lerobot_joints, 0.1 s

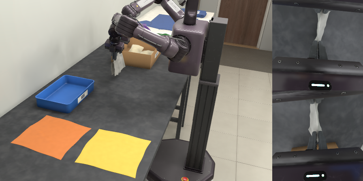R joints 131 11 -118 97 -72 31 80, 487 -47 174, 10 -10 -99, 99 2 10, 5. L joints 121 32 -111 106 -58 22 79, 489 38 158, 10 -31 -95, -99 -2 -10, 3. Torso joints 635. Base. Camera -145 1721 845, 24 -86 -45, -95 -30 6
{"right_j1.pos": 130.8, "right_j2.pos": 10.8, "right_j3.pos": -118.4, "right_j4.pos": 96.7, "right_j5.pos": -71.6, "right_j6.pos": 30.5, "right_j7.pos": 79.7, "right_grip.pos": 4, "left_j1.pos": 120.9, "left_j2.pos": 32.2, "left_j3.pos": -111.4, "left_j4.pos": 106.3, "left_j5.pos": -58.4, "left_j6.pos": 21.9, "left_j7.pos": 79.5, "left_grip.pos": 2, "t1.pos": 634.5, "forward.pos": 0.0, "left.pos": 0.0, "turn_left.pos": 0.0}

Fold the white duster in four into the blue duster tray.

{"right_j1.pos": 134.8, "right_j2.pos": 4.3, "right_j3.pos": -123.4, "right_j4.pos": 94.7, "right_j5.pos": -71.3, "right_j6.pos": 34.8, "right_j7.pos": 79.4, "right_grip.pos": 4, "left_j1.pos": 118.3, "left_j2.pos": 36.0, "left_j3.pos": -110.3, "left_j4.pos": 107.7, "left_j5.pos": -53.9, "left_j6.pos": 21.3, "left_j7.pos": 79.3, "left_grip.pos": 5, "t1.pos": 634.6, "forward.pos": 0.1, "left.pos": -0.2, "turn_left.pos": 0.0}
